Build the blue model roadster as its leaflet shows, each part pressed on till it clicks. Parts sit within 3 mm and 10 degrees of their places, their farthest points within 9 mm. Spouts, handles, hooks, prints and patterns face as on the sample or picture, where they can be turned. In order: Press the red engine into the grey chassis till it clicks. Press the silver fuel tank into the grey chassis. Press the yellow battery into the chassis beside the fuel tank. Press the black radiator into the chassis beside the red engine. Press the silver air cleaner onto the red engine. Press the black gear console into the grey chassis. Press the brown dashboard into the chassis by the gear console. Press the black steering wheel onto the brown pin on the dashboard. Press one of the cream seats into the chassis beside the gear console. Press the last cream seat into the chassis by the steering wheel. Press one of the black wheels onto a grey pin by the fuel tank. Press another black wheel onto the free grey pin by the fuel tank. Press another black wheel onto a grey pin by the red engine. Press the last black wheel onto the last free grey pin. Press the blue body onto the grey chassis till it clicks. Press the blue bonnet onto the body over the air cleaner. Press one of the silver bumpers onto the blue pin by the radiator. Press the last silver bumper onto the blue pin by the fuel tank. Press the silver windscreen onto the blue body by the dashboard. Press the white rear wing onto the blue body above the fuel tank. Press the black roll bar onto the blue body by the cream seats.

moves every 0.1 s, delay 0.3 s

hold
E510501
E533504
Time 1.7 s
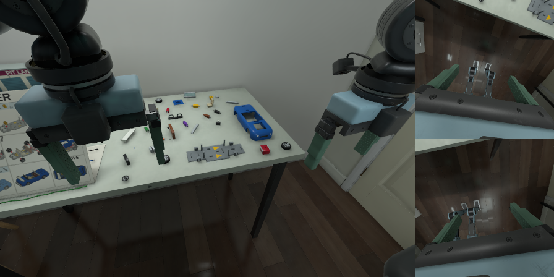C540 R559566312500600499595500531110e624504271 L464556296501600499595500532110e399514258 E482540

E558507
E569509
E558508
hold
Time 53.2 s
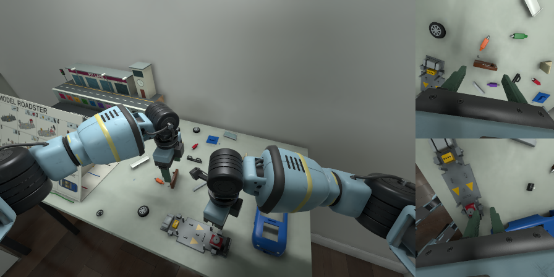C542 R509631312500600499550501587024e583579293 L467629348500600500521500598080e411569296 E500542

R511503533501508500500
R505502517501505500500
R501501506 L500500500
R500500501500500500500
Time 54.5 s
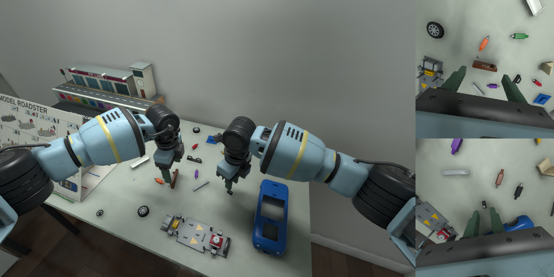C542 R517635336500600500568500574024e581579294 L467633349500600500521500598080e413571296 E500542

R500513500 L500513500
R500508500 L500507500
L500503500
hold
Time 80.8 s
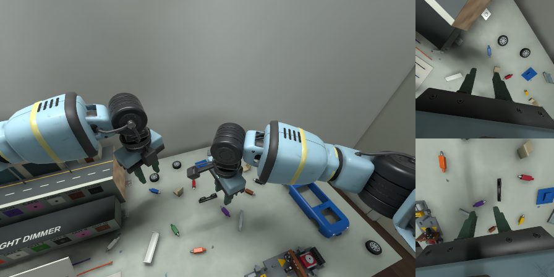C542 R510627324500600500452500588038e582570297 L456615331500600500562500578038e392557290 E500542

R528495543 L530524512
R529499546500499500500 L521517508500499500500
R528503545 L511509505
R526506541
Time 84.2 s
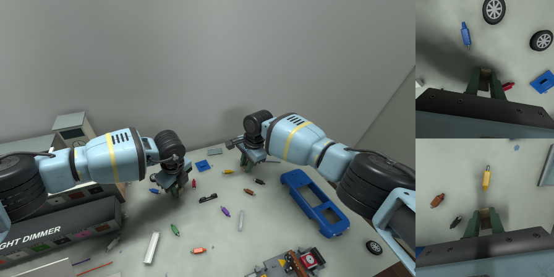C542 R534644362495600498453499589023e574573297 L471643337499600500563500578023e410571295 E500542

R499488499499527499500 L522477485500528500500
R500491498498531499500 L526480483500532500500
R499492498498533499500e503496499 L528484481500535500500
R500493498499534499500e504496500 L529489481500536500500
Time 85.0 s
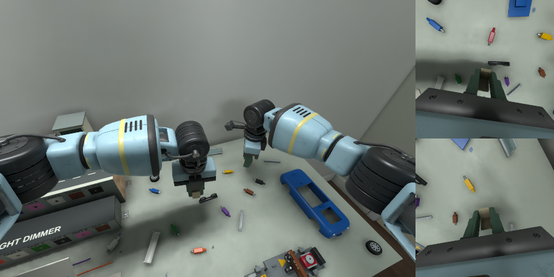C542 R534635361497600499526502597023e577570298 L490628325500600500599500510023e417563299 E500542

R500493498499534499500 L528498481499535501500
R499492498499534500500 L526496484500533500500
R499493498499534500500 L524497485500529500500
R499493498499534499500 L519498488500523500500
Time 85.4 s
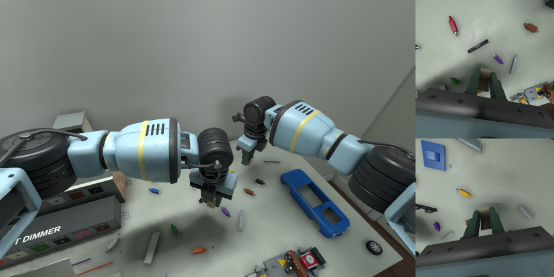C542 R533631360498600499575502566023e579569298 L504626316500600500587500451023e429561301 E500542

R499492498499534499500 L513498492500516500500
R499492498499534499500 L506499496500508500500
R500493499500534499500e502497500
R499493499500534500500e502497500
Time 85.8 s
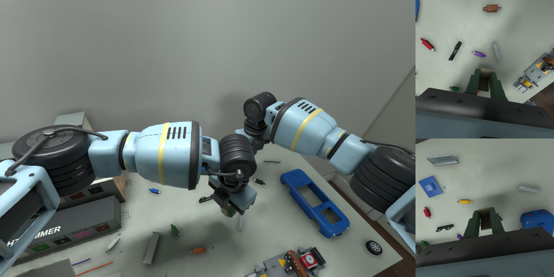C542 R533628359498600499598502520023e579570297 L512625311500600500565500424023e437560301 E500542

R499492499500534500500e502499500 L500500500500500500500
R500492498499534500500e501500500
R500493498500534500500e501500500
R499493498500531500500
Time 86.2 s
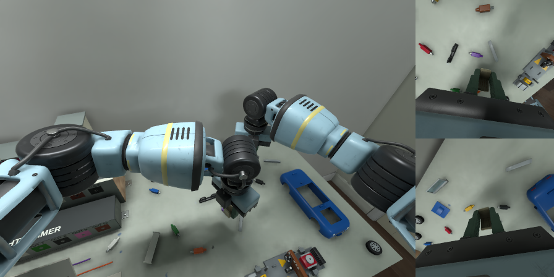C542 R533624359499600500595501468023e580569298 L513625310500600500563500422023e437560301 E500542

R499495498500525500500
R499496499500518499500
R500497500500511499500
R500499500500505500500
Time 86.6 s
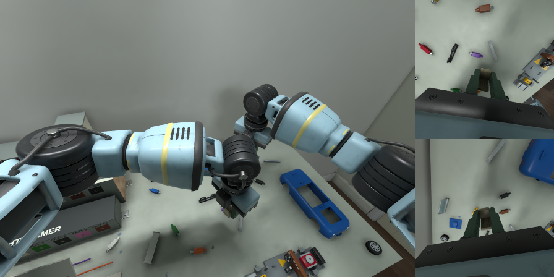C542 R532622358499600500571501429023e580569297 L513625310500600500563500422023e437560301 E500542

R500500500
hold
R500500500500500500500
B500500499
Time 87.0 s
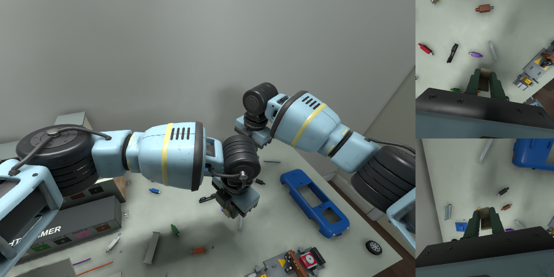C542 R532621358500600500563500422023e580569297 L513625310500600500563500422023e437560301 E500542

B495500490
B486499475
B477499459
R501497497 B469498446
B465498438
B464499435
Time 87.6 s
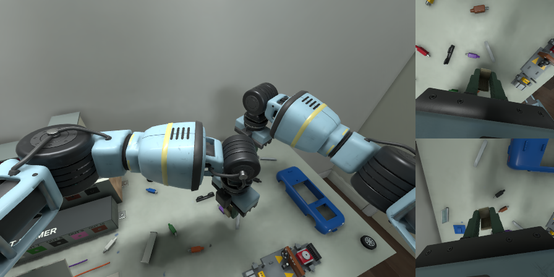C542 R533621358500600500563499422023e580569296 L513626310500600500563500422023e438560300 E500542

B466499439
B472499448
B479499462
B488499479
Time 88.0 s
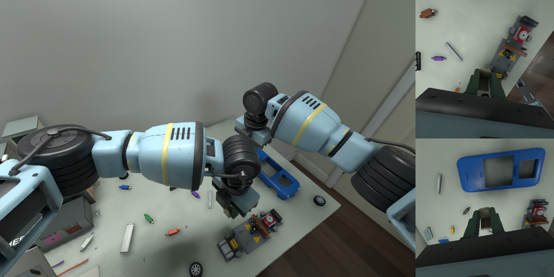C542 R532621358500600500563500422023e579569298 L512625310499600500563500422023e437560301 E500542

hold
hold
hold
hold
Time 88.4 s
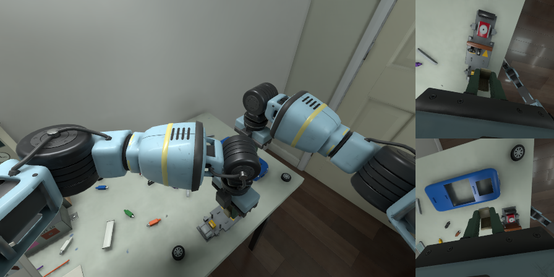C542 R532621359500600501563501422023e580569298 L512625311499600500563501422023e437560302 E500542

hold
L500500499
hold
hold
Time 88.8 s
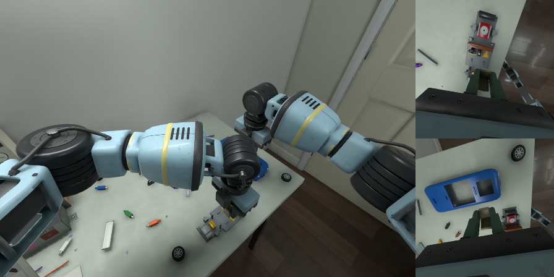C542 R532621358500600500563500422023e580569297 L513625310500600500563500422023e437560301 E500542

hold
L500505500
L500510501
L501515502
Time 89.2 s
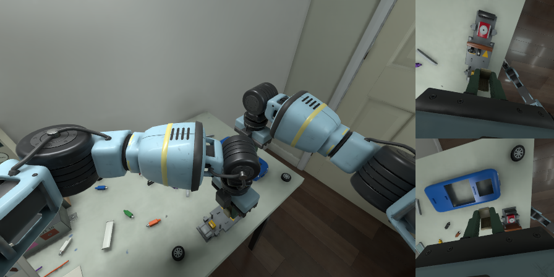C542 R532621358500600500563500422023e580569297 L512625310500600500563500422023e437560301 E500542

L501517503
L501517501
L500514501
L500509500
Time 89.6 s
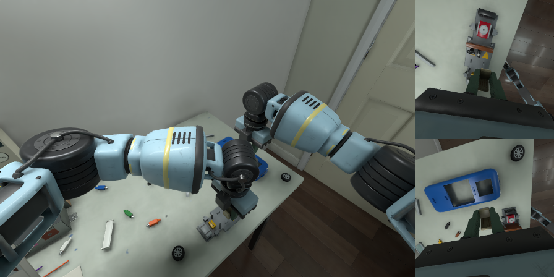C542 R532621358500600500563500422023e580569297 L513631311500600500563500422023e438563301 E500542

L500505500
hold
hold
hold
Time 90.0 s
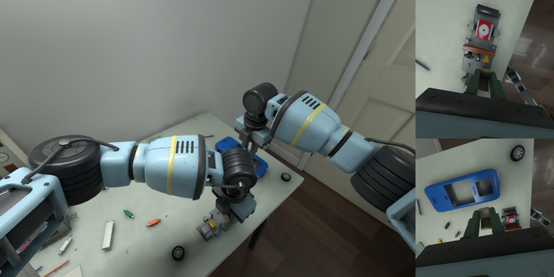C542 R532621358500600500563500422023e580569297 L513636311500600500563500422023e439566300 E500542

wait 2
L499503500500501499500
L498507501
L497511501500501499500
L498513501
L499515500
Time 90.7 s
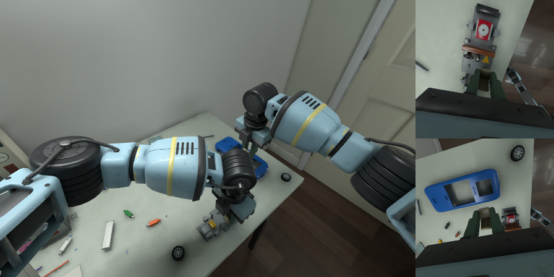C542 R532621358500600500563500422023e580569297 L512637311500600500562500422023e438567300 E500542

L500514500
L501511500
L500508500
L500507500
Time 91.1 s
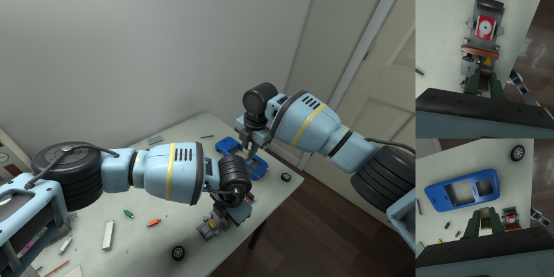C542 R532621358500600500563500422023e580569297 L512642311501600500562499421023e438569300 E500542

hold
hold
hold
L500503500
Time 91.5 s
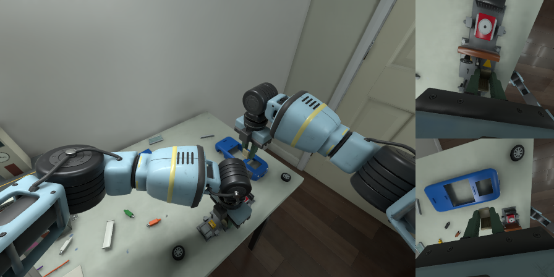C542 R532621358500600500563500422023e580569298 L512644312501600500562500421023e438570300 E500542

L500501500501500499510
L500500500501500499505
hold
L500499500500500500500
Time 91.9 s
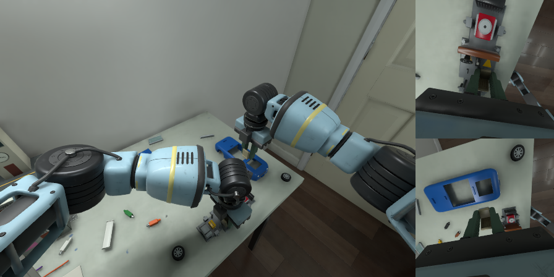C542 R532621358500600500563500422023e580569297 L512644311501600500562500421023e438570299 E500542

hold
hold
hold
L500496500
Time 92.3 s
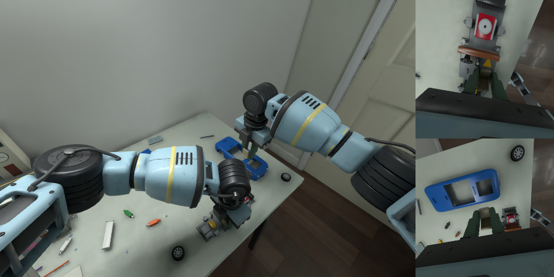C542 R532621358500600500563500422023e580569297 L512644311501600500562500421028e438570299 E500542

L500491500
L500483500
R499500499 L500476498
R496501494 L500470493
R492503487 L500466486
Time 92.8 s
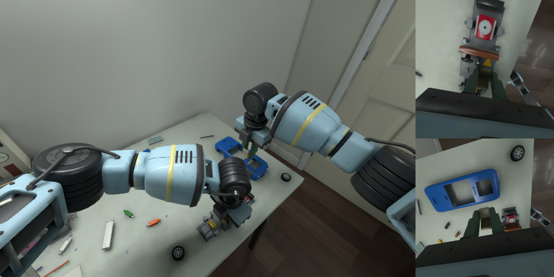C542 R532621358500600500563500422023e580569297 L512641311501600500562500421028e437568300 E500542

R486506477 L500465474
R479508467 L499467464
R473511457 L499469455500500501500
R470512452500501500500 L499471451
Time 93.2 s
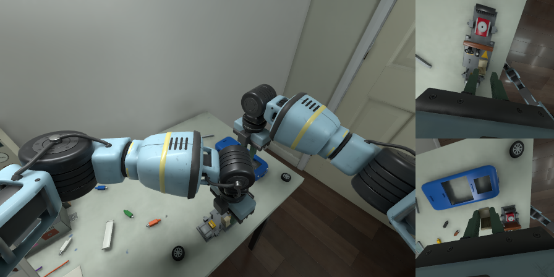C542 R530622354500600500563500422023e581572296 L512627307501600501562500421028e435560301 E500542

R469514451e498516494 L500473452
R471515454499501500500 L500476458499500501500
R476516462 L500484472
R482516473 L500492485
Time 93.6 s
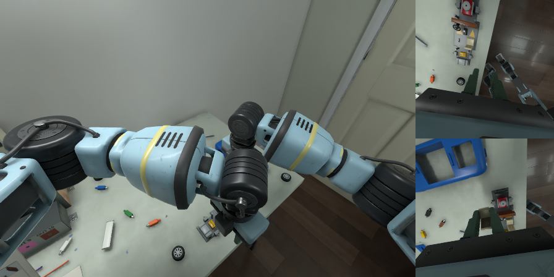C542 R519626338500600501563501422023e582578294 L512615290501600501562500421028e436556302 E500542

R489515485
R495513493
R499509498
R500505500
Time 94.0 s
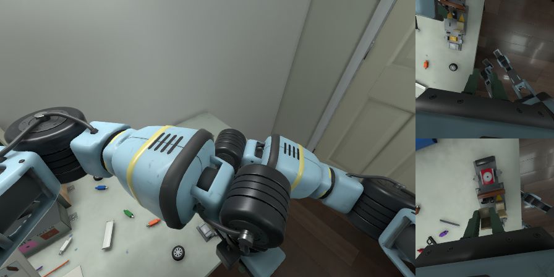C542 R508633320500600500562500422023e579586291 L512607276500600500562500421028e440552302 E500542

hold
hold
hold
hold
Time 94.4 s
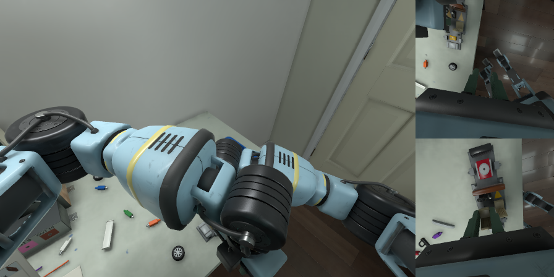C542 R507636319500600500562500422023e578587290 L512607276500600500562500421028e440552302 E500542

hold
R500504500501500499500
R499508500501500497500
R499512500
R499515500501501498500
R500516500
R500514500 L500500499
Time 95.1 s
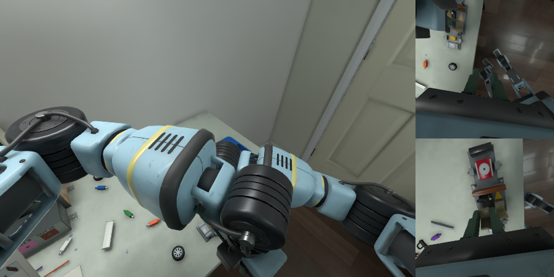C542 R507639319503600501562499422023e577588290 L512607277500600500562500421028e440552302 E500542

R500511500
R500509500 L500500500
hold
hold
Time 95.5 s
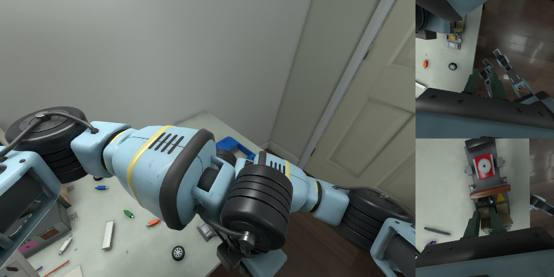C542 R507644319504600501561499421023e576590289 L512607276500600500562500421028e440552302 E500542

R500504500e502499501
R500501500500500501510
R500500500500500501505
hold
